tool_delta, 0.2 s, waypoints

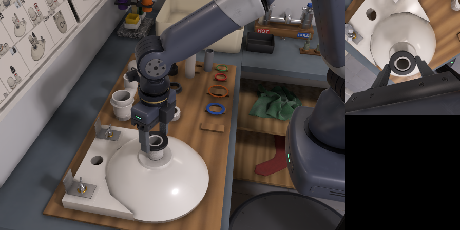R -32 577 588, 0 100 0, 56 0 83, 65. Base. Camera 1494, 1 65 76, 100 -2 0

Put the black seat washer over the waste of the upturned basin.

R500500535500500500497 B500500500
